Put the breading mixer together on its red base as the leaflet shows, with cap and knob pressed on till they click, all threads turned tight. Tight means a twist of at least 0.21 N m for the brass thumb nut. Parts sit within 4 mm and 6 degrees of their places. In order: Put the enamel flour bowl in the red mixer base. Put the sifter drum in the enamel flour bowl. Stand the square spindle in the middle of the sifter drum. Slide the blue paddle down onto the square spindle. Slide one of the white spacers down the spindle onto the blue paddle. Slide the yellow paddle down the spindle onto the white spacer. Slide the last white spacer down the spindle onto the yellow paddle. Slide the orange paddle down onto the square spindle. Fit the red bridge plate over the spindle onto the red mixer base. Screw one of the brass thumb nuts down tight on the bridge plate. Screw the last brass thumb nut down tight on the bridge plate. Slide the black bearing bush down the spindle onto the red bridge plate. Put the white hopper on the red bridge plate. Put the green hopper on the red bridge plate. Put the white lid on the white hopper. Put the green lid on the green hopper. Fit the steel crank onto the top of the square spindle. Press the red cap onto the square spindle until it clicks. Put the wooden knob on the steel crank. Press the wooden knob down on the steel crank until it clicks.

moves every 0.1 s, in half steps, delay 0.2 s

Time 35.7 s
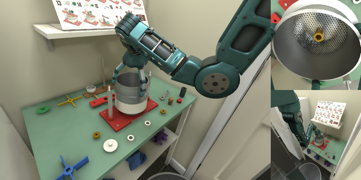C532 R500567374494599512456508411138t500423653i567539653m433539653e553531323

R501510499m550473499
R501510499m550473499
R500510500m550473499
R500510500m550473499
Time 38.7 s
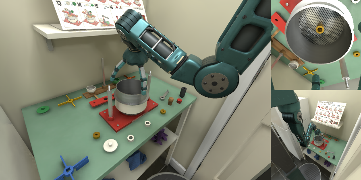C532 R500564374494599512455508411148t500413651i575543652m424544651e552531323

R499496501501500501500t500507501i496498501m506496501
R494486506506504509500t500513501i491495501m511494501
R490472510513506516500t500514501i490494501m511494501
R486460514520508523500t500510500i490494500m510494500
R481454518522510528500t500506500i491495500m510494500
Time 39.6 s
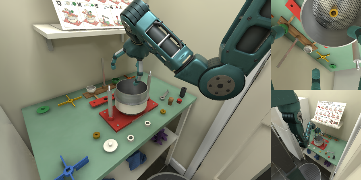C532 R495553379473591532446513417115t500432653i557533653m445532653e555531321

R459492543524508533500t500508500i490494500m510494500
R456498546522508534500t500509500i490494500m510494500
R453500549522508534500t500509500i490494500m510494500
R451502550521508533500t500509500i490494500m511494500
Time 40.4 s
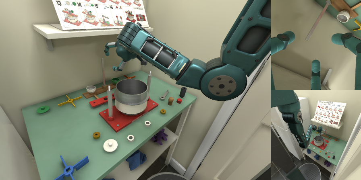C532 R475549399442555560432508427063t500453653i532518653m470518653e554531323

R453500549517504528500t500512500i497498500
R461500541514504523500t500504499i493496498m508495498
R471500531511502517500t500501500i499499500m501500500
R480500520508500511500t500503500
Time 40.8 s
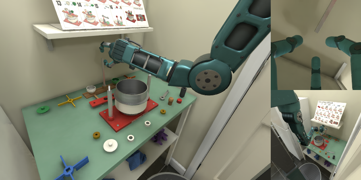C532 R465549410435533568428502431042t500468653i525514653m476514653e547529327

R491498508504500507500t500510498i491495496m509495496
R499500501t500501500i501501500m499501500
Rt500500501
Rt500498501
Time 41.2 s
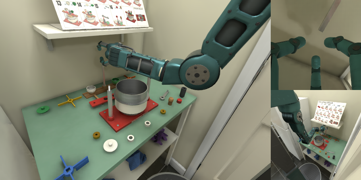C532 R461548413433524570428500431029t500474651i519511651m481511651e544529329

R499506501
R493524507
R489542511
R487550513
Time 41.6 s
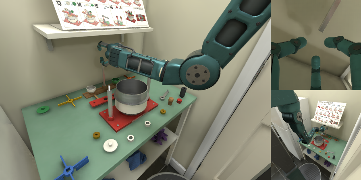C532 R461550414433524570428500431038t500472652i523513652m477514652e543528329

R489546511
R490538510
R493530507
R496516504
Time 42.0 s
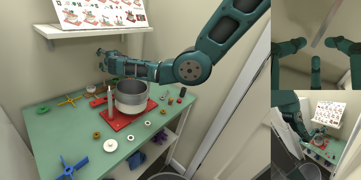C532 R458559416433524570428500431038t500472652i524514652m476514652e538527332

hold
hold
Rt500501500i499500500m501500500
Rt500505500i496498500m504498500
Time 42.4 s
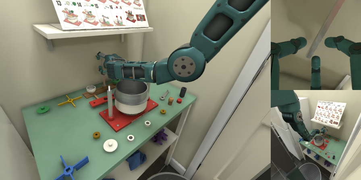C532 R457562417433524570428500431038t500472652i524514652m476514652e537526333

hold
Rt500505500i496498500m504498500
Rt500505500i496498500m504498500
Rt500505500i496498500m504498500
Rt500505500i496498500m504498500
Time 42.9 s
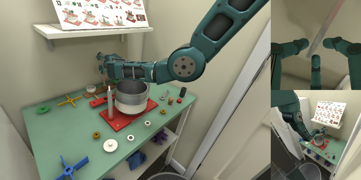C532 R457562417433524570428500431028t500478652i520511652m480511652e537526333

Rt500505500i496497500m504498500
Rt500505500i496497500m504498500
Rt500502500i495497500m504497500
Rt500499500i500500499m505497500
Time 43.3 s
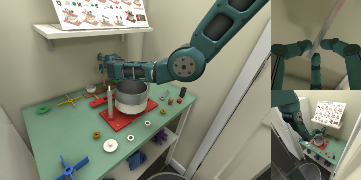C532 R457562417433524570428500431018t500484653i515509653m485509653e537526333

Ri500500499m506497499
Rm506497499
Rm504498499
Rt500510496i491495496m509495495
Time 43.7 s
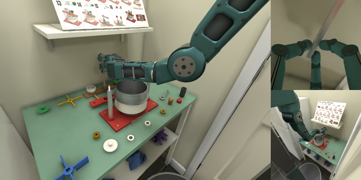C532 R457562417433524570428500431014t500482653i514508652m489506653e537526333

Rt500520490i479488487m520488485
Rt500528483i471483477m530483474
R500484500i477487482m527484477
R500462500t500528482i479487483m524486480
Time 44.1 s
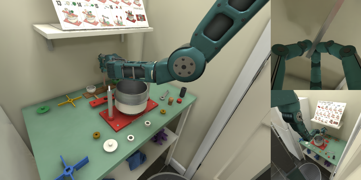C532 R457562417433524570428500431004t500483653i507504649m494503650e537526333

R503448497t500528483i480487484m522486481
R509450492i480487484m522485481
R526452475503502500500i480487484m522485481
R543454455504504501500t500528483i480487484m522485482
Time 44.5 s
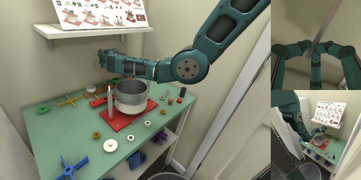C532 R458554416433525570428500431004t500483653i506504649m495503650e540527331

R561456437506504503500i481486484m521485482
R571456430507504504500i481486484m521484482
R574454427507504504500i481486484m521484482
R573448429508502506500t500529482i481485484m521484482
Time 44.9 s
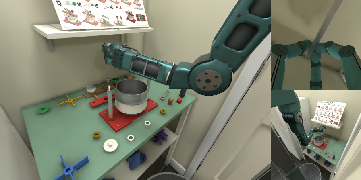C532 R470544404435522573426501433004t500483653i507504649m495503650e554531322

R567440434506502506500i482485484m520484482
R560428438506504506500i482485484m520483482
R557428438503504506500i482485484m520483482
R557436435i482484485m520483483
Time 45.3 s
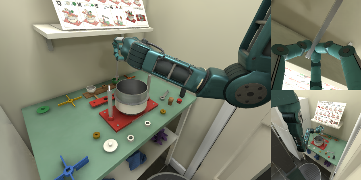C532 R484532390436517575424501435004t500483653i507504649m495503650e570532316

R559460434500502503500i482484485m519483483
R556488434i483484485m519482483
R546516447500502500500i483484484m519482482
R530536465i483484485m519482483
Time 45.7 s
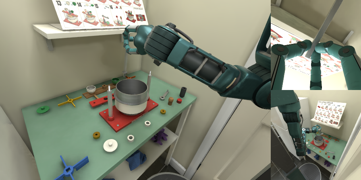C532 R496523376437516576423500436004t500483653i506504649m495503650e583530316

R514556483t500529481i483484485m518482483
R504566493499500501500i484484485m518482483
R499560499i484484485m518482483
R499546499i484484485m518482483
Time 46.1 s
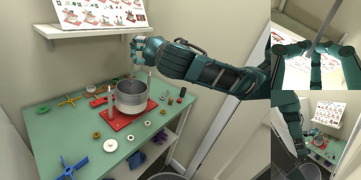C532 R500533372437516576423500436004t500483653i506504649m495503650e589528318

R500528500t500530481i484484485m517482483
Ri485484486m517482484
Ri485483486m517481484
Ri485483486m517481484
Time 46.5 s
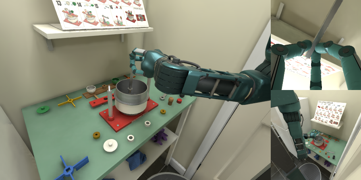C532 R500540372437516576423499436004t500483652i506504649m495503650e589528318

R500500500i485483486m516481484
R500502500497500497500i486483486m516481484
R499506499494500494500i486483486m516481484
R499508499493500493500i486483487m515481485
R497510500493500493500t500530480i486483487m515481485
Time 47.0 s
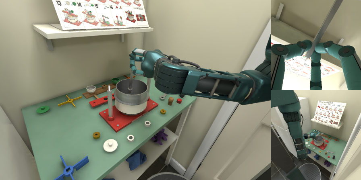C532 R500541372437518576423499436004t500483652i506504649m495503650e589528318

R497510500493500493500i487483487m515481485
R499510501496500496500i487483487m515481485
R500512500497500497500i487483487m514481485
R500512500i487483487m514481486
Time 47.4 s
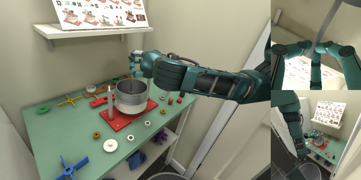C532 R500543371438525575423500436004t500483652i506504649m494503650e588529318

R500510500i488483487m514480486
R500512500i488483488m514480486
R500512500t500531480i488482488m513480486
R500512500i488482488m513480486
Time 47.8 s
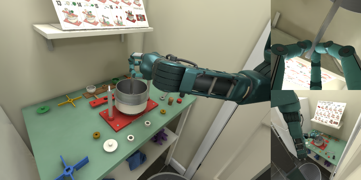C532 R500546372439526574423500436004t500483652i506504649m494503650e588529317

R500510500i489482488m513480486
R501512499i489482488m513480486
R500512500i489482488m512480486
R500510500t500531479i489482488m512480486
